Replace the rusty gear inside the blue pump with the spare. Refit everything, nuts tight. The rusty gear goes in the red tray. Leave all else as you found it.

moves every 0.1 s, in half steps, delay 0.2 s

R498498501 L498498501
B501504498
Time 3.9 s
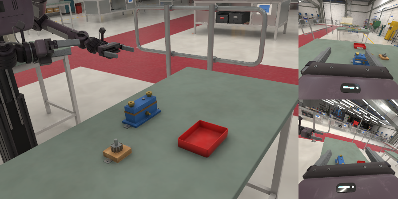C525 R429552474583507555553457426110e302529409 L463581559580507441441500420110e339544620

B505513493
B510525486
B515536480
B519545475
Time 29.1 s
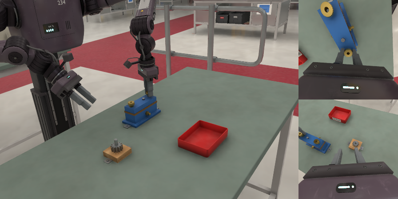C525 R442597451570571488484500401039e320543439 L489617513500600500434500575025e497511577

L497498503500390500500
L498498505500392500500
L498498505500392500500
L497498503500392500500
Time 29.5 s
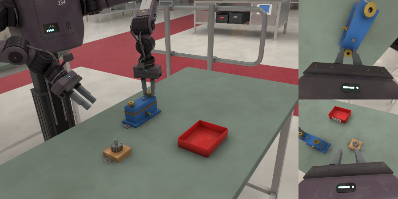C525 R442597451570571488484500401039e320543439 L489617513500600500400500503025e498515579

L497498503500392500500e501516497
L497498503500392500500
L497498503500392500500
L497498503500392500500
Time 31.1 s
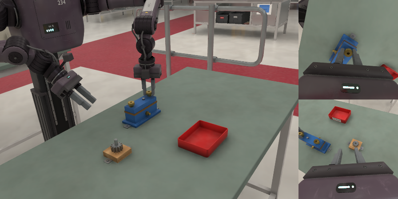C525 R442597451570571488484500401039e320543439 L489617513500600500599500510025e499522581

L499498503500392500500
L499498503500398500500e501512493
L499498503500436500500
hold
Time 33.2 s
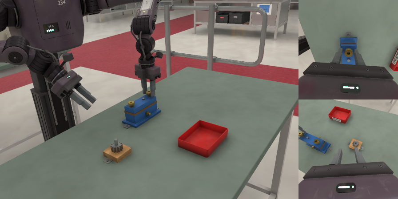C525 R442597451570571488484500401039e320543439 L489617513500600500547500412037e498515578

L498498501498608501500
L498498501500608500500
L499498503500608500500
L499500503500608500500
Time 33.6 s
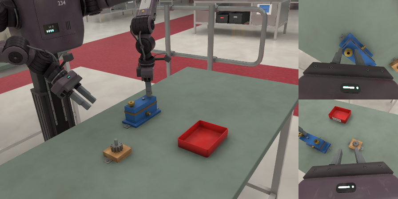C525 R442597451570571488484500401039e320544439 L489617513500600500477500403037e497511577

L499500503500608500500e500502496
L499498503500608500500
L501498502500608500500e502504499
L498498501498608501500
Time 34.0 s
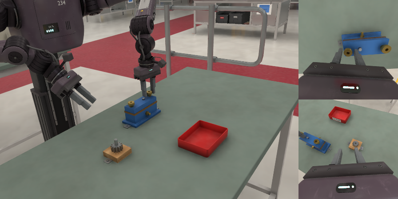C525 R442597451570571488484500401039e320544439 L489617513500600501413500450037e497509576

L499500503500608500500e500504496
L499500503500608500500
L499500503500608500500e498496496
L498498501500608500500e500504496
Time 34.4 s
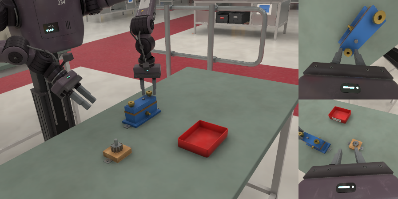C525 R442597451570571488483500401039e320543439 L489617513500600500404500529037e497509576

L499498503500608500500
L501498502500608500463
L499498503500608500500
L498498501501592502500
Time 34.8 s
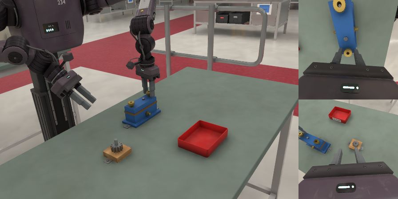C525 R442597451570571488484500401039e320543439 L489617513500600500456500590037e496508575

L496498502501516502500
L497500503500436500500
L497498503500400500500
L497498503500390500500
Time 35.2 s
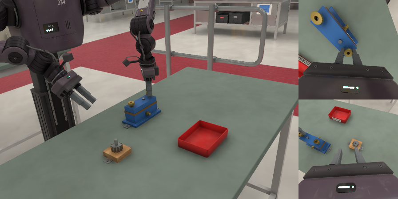C525 R442597451570571488484500401039e320543439 L489617513500600500461500592025e496507575

L497498503500390500500e503520503
L497500503500390500500
L497500503500392500500
L497498503500392500500
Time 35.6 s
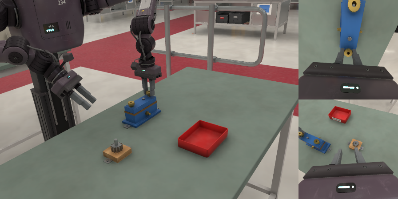C525 R442597451570571488484500401039e320543439 L489617513500600500410500543025e497512578

L497498503500392500500
L499498503500392500500e501518497
L499498503500392500500
L499498503500390500500
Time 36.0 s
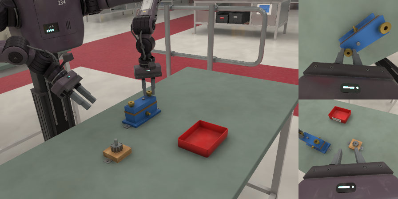C525 R442597451570571488484500401039e320543439 L489617513500600500411500454025e498516579

L499498503500392500500
L499500503500392500500e500514500
Re504502498 L499500503500392500500
L499500503500392500500
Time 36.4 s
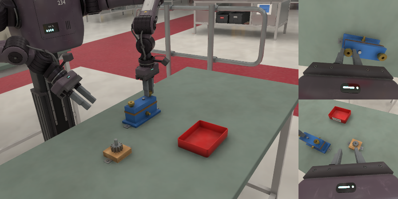C525 R442597451570571488484500401039e320544439 L489617513500600500463500407025e499520581

L499500503500392500500
L499498503500392500500e498508496
L499498503500392500500
Re504502498 L499498503500392500500e499502494
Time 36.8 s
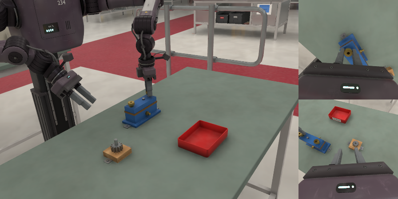C525 R442597451570571488484500401039e320543439 L489617513500600500543500410025e499522581

Re504502498 L498500505500392500500e499492492
L498500505500392500500
Re504502498 L498500505500392500500e500506496
Re504502498 L498500505500390500500e499496492
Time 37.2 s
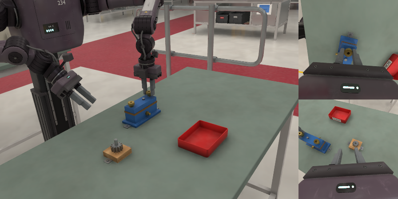C525 R442597451570571488484500401039e320543439 L489617513500600500598500480025e499522581

L497500503500392500500
L497500503500392500512
L497500503500392500500e501514497
L497500503500398500500
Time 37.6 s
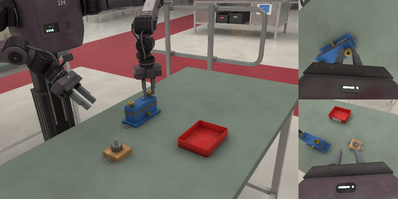C525 R442597451570571488484500401039e320543439 L489617513500600500581500558025e499524582

L497500503500438500500
L497500503500478500500
L499498503
hold
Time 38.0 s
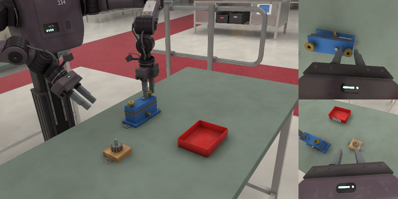C525 R442597451570571488484500401039e320543439 L489617513500600500554500584037e499525582

hold
hold
L498498501500546500500
L498498501500592500500e500484491
L498498501500608500500
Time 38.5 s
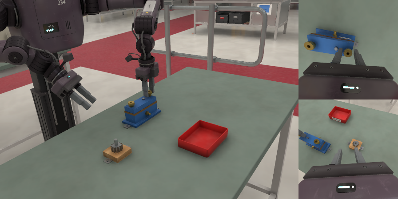C525 R442597451570571488484500401039e320543439 L489617513500600500565500576037e499525582

L499498503500608500500
L499500503500608500500e499486494
L499498503500608500500
L499498503500608500500e498480490
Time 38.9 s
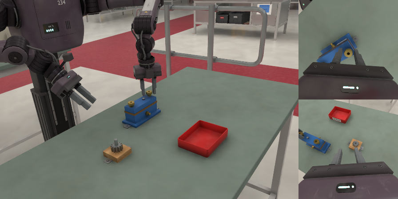C525 R442597451570571488484500401039e320543439 L489617513500600500600500505037e499521581

L498498501500608500500
L498498501500608500500
L498498501500608500500e498480490
L499500503500608500500
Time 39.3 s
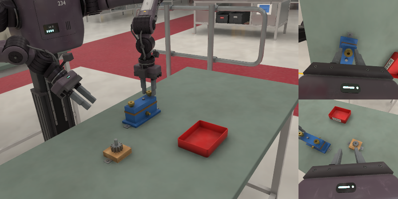C525 R442597451570571488484500401039e320543439 L489617513500600500572500430037e498517580

L499500503500608500500
L499500503500608500500e496482486
L498498501500608500500
L499498503500608500500
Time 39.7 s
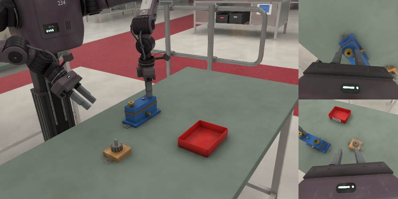C525 R442597451570571488484500401039e320543439 L489617513500600500498500400037e498513578

L499498503500608500500e494480487
L499498503498608501500e497492493
L499498503498608501500
L499500503500608500500e500502496
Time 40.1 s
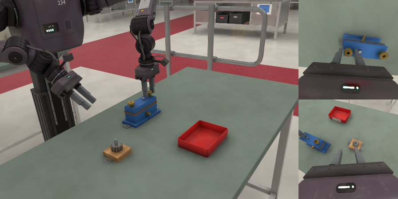C525 R442597451570571488484500401039e320543439 L489617513500600500426500433037e497509576

L500498500500608500500
L499500503500608500500e501506497
L498498501500608500500e501508497
L499498503500608500500
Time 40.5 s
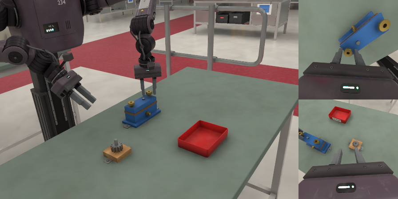C525 R442597451570571488484500401039e320543439 L489617513500600500400500509037e497509576

L501498502500608500500e500502496
L499498503500608500500
L499500503500608500463
L498498501500608500500
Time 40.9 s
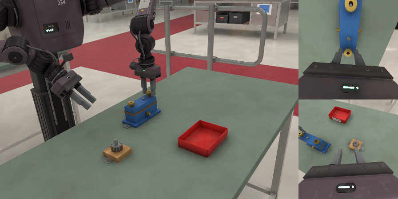C525 R442597451570571488484500401039e320543439 L489617513500600500438500579037e497509576

L499498503500592500500
L498498501500516500500
L499498503500434500500
L500498504500398500500
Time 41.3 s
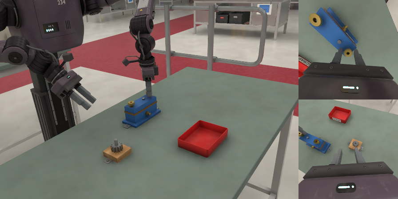C525 R442597451570571488484500401039e320543439 L489617513500600500486500599026e496506575

L500498504498392501500e504522505
L500498504498390501500
L500498504500390500500
L498498505500390500500
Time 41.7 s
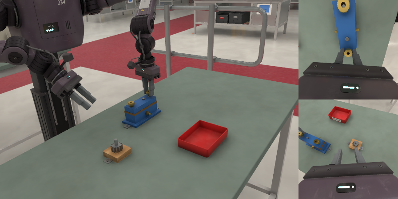C525 R442597451570571488484500401039e320543439 L489617513500600500414500551026e497511577

L498498505500390500500
L498498505500390500500e502516504
L498496505500390500500
L498496505500390500500
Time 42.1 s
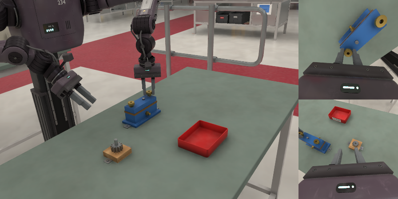C525 R442597451570571488484500401039e320543439 L489617513500600500404500470026e498515579

L498496505500390500500
L497496503500390500500e501514497
L497496503500390500500
L497496503500390500500e499500494
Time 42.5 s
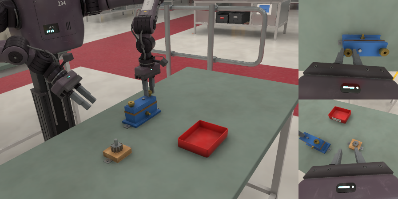C525 R442597451570571488484500401039e320543439 L489617513500600500449500414026e499519581

L497496503500390500500
L497496503500390500500e499500492
Re504508500 L497494503500390500500e497492493
L497494503500390500500
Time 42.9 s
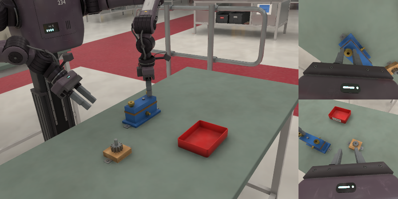C525 R442597451570571488484500401039e320542439 L489617513500600500529500404026e499520581

L497496503500390500500e499506498
Re504500498 L497498503501390502500e499494492
L498498501501390502500
L498498501500390500500e500498496
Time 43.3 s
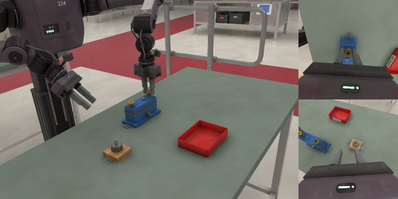C525 R442596451570571488484500401039e320544439 L489616513500600500594500467026e499519581

L499500503500398500500e499494494
L498496501500436500500
hold
hold
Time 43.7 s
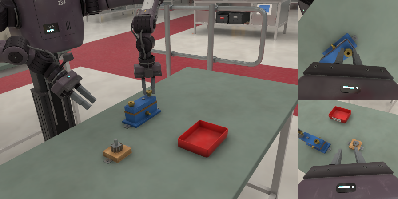C525 R442596451570571488484500401039e320543439 L489616513500600500597500524026e499519581

L499498503500500500500
hold
L499494503
L499476503499510498500
L499458503500520500500e497466503
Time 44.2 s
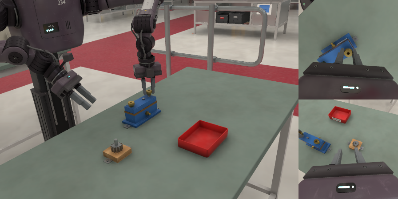C525 R442597451570571488484500401039e320543439 L489615513500600500597500526026e499519581

L499456512500530500500e495456502
R500498504 L496466521500538500500e497466517
R512502517505508507500 L496480537500550500500
R524508535510516513500 L499494551500560500500
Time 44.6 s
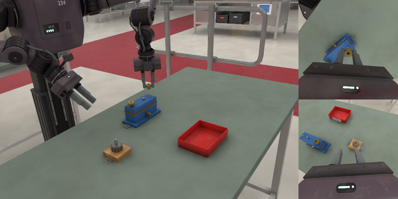C525 R442597452569571488483500402039e320544439 L489607516500600500600500500026e498511584

R539506548513524520500 L502500558500566500500
R546508559516530526500 L501504561500568500500
R548508564516532526500e670500504 L498502560500568500500e493496549
R547508567516532526500e668468513 L496502561501568502500e492496547
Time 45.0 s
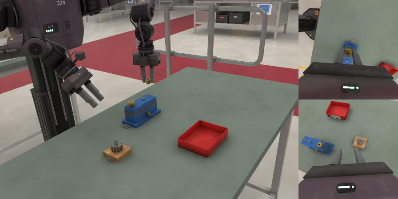C525 R450599461557581486467507406039e344550436 L489607526500600500590500457026e497511595

R544506566517532528500e658448526 L495502559500568500500e490508551
R543508566517532528500e643430537 L496506554500568500500e490516551
R543508566517534528500e628422548 L495510548502568499500e492514541
R544508564518534527500e614430561 L496516541502568499500e493510529
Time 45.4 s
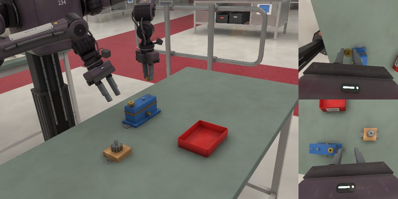C525 R461601475536592485444509418039e378540441 L489608539500600500557500418026e495512608

R539510559518532525500e595448567 L498524534500568500500e493510525
R532514552517530523500e578464568 L496528526500568500500
R519526538516526521500e556484556 L494536520500568500500
R507536521513522518500e536498543 L495542513500568500500e502528505
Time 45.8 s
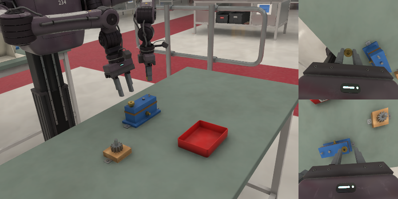C525 R470604488514599492424505435039e399527454 L489614547500600500509500400026e494515614

R499544507511520515500e525504533 L497548508499568498500e504536498
R495546504509516511500e523504527 L497552503499568498500e505532491
R495542502505508507500e515504520 L498554501500568500500e507532490
R496532500e507498512 L497552499500566500500e507530486
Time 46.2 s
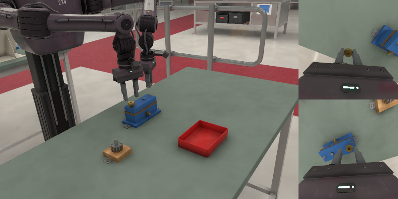C525 R471615490500600500414500449039e405527461 L489626549500600501453501412026e494521614

R496518500500500500500e506498508 L496542500498554501500e504518489
L497532499498540501500
L498526501500522500500
L496524502500508500522
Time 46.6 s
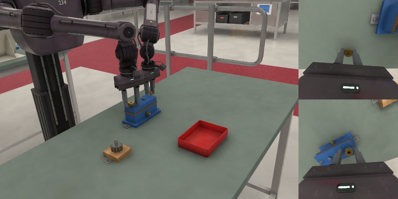C525 R471618490500600500414500449039e406527463 L489635549500600500426500433026e495526611

L496514500
L497504499
hold
hold
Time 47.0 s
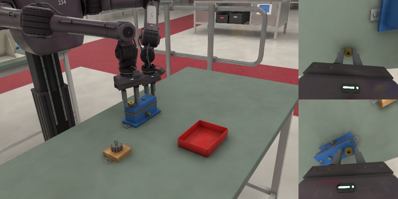C525 R471618491500600500414500449039e406527463 L489638549500600500423500436031e496527610

hold
hold
hold
hold
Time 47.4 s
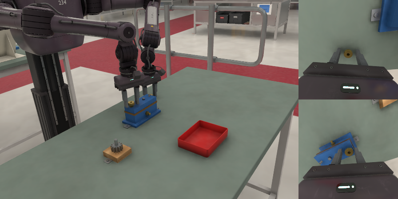C525 R471618490500600500414500449039e406527463 L489638549499600500424500436048e496527610

hold
R496498500 L497498499
R494498501
hold
L496496500
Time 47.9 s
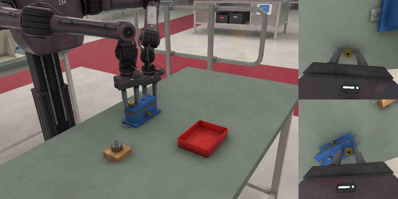C525 R471618490500600500414500449039e406527462 L489638549499600500424500435048e496527610

hold
R497498499500502500500 L497498499
R497498497500516500500e504498505
R497498497500534500500e502490505
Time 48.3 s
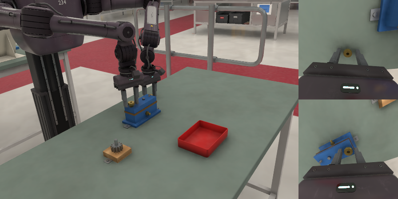C525 R471618490500600500414500449039e406527462 L489638549499600500424500436048e496527610

R497498499500562500500e506474508 Le499502498
R497498499502586499500e507466512 Le502502499
R496498500500598500500e506484504
R496498500500600500500e503498503
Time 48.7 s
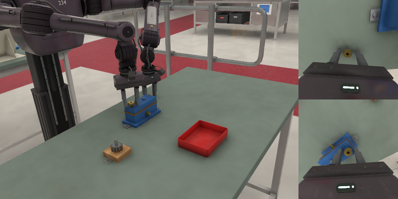C525 R471618490500600500400500491039e407522463 L489638549499600500424500435048e495527610

R498498501500600500500e504500505
R497500499500600500500e503504503
R496498502500600500500e503502503
R496498500500600500500e503502501
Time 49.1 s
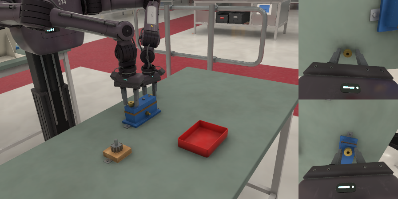C525 R471618490500600500416500554039e407522463 L489638549499600500424500436048e496528610

R496500500500600500500e503502503
R496498500500600500500e503500503
R498498501500600500500e504504505
R498500501500600500500
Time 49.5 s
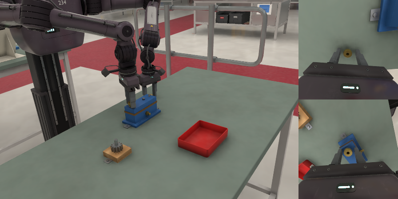C525 R471618490500600500476500597039e407521463 L489638549499600500424500435048e496527610

R497498499500600500500
R496498500500592500500
R496498500500558500500
hold
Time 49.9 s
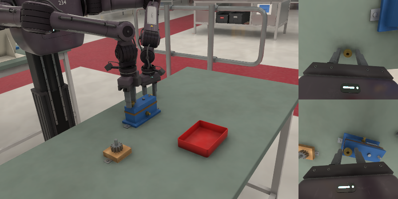C525 R471618490500600500556500583039e406526462 L489638549499600500424500435048e496527610

hold
R496500502500500500461
hold
R496498500
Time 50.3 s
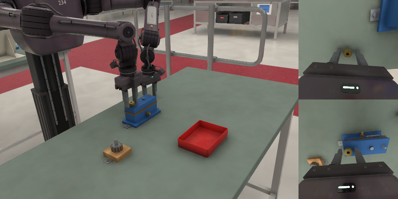C525 R471618490500600500563500577039e406527462 L489638549499600500424500436048e496527610

hold
hold
hold
R496498500500492500500e502492505 L498496501
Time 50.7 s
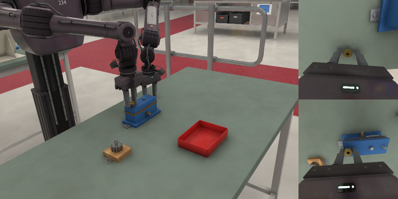C525 R471618490500600500563500577026e406527462 L489638549499600500424500435048e496527610

R496498500500454500500e508482508 L498486501499508498500
R498498501501414497500e507470510 L496474500499516498500
R496498502502396499500 L496466500500520500500e500484504
R496498502500392500500e508466514 L498464501500522500534
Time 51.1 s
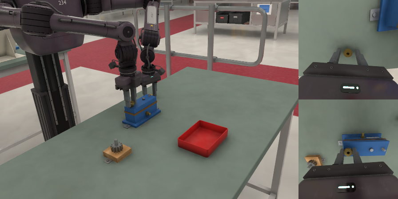C525 R471618490500600500534500594026e407523463 L489635549500600500420500440048e495525611

R496498502500392500500 L502464504500524500500
R496498502500390500500 L508460503497522499500
R496498502500390500500e509470520 L511462506489516494500
R496498502500392500500 L517458508476512491500
